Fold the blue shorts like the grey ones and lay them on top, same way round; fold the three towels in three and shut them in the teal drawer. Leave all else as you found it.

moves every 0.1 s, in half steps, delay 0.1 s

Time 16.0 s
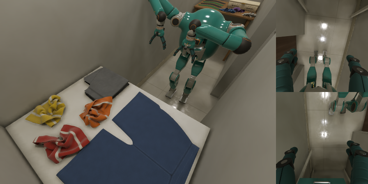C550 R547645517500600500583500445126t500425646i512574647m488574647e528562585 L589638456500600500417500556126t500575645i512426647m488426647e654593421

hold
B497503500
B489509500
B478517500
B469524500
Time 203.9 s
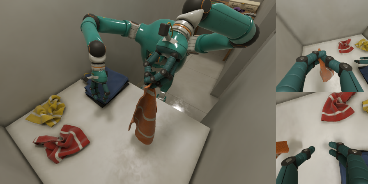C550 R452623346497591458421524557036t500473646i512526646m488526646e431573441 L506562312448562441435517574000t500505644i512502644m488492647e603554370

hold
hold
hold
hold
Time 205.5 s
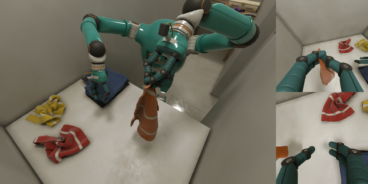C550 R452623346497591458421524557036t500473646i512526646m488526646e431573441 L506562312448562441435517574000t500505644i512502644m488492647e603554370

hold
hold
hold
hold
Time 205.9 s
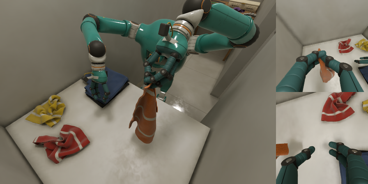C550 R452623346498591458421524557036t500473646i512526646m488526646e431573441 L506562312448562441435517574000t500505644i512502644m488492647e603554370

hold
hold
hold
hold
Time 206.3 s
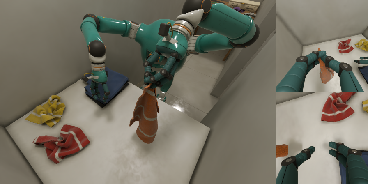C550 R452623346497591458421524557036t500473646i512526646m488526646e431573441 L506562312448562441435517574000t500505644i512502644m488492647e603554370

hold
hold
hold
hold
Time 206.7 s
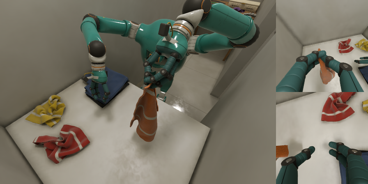C550 R452623346498591458421524557036t500473646i512526646m488526646e431573441 L506562312448562441435517574000t500505644i512502644m488492647e603554370

hold
hold
hold
hold
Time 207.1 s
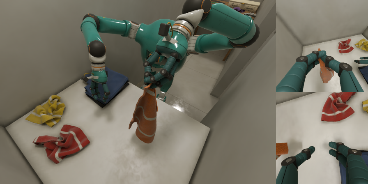C550 R452623346497591458421524557036t500473646i512526646m488526646e431573441 L506562312448562441435517574000t500505644i512502644m488492647e603554370

hold
hold
hold
hold
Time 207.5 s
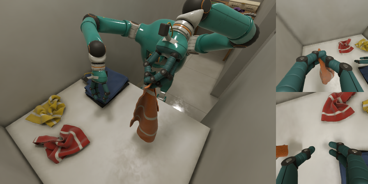C550 R452623346498591458421524557036t500473646i512526646m488526646e431573441 L506562312448562441435517574000t500505644i512502644m488492647e603554370

hold
hold
hold
hold
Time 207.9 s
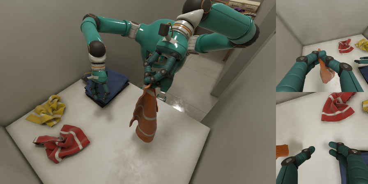C550 R452623346497591458421524557036t500473646i512526646m488526646e431573441 L506562312448562441435517574000t500505644i512502644m488492647e603554370

hold
hold
hold
hold
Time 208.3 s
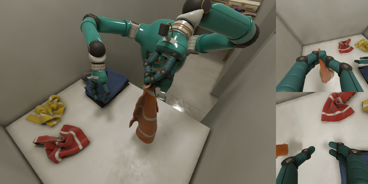C550 R452623346497591458421524557036t500473646i512526646m488526646e431573441 L506562312448562441435517574000t500505644i512502644m488492647e603554370

hold
hold
hold
hold
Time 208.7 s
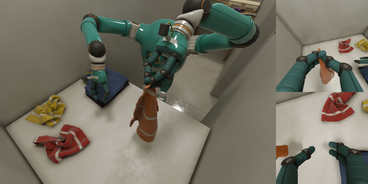C550 R452623346497591458421524557036t500473646i512526646m488526646e431573441 L506562312448562441435517574000t500505644i512502644m488492647e603554370

hold
hold
hold
hold
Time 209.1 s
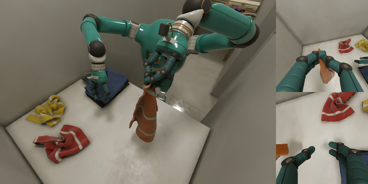C550 R452623346497591458421524557036t500473646i512526646m488526646e431573441 L506562312448562441435517574000t500505644i512502644m488492647e603554370

hold
hold
hold
hold
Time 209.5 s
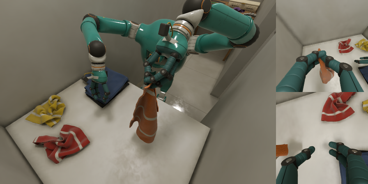C550 R452623346497591458421524557036t500473646i512526646m488526646e431573441 L506562312448562441435517574000t500505644i512502644m488492647e603554370

hold
hold
hold
hold
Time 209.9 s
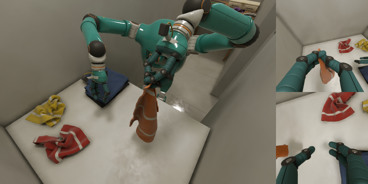C550 R452623346497591458421524557036t500473646i512526646m488526646e431573441 L506562312448562441435517574000t500505644i512502644m488492647e603554370

hold
hold
hold
hold
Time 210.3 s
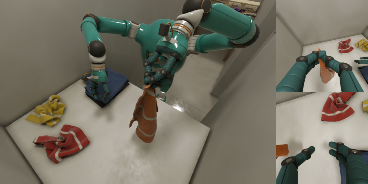C550 R452623346497591458421524557036t500473646i512526646m488526646e431573441 L506562312448562441435517574000t500505644i512502644m488492647e603554370

hold
hold
hold
hold
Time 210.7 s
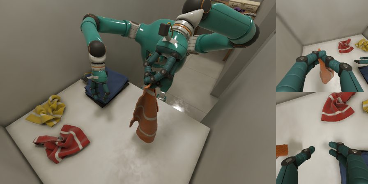C550 R452623346497591458421524557036t500473646i512526646m488526646e431573441 L506562312448562441435517574000t500505644i512502644m488492647e603554370

hold
R504498505496498502500t500498500i500502500m500502500 L500500500503494502500
R510498510493496503500 L502500501505490503500e495504497
R514496512492494504500 L502498501507488505500
R514496512492494504500 L503500499508486506500
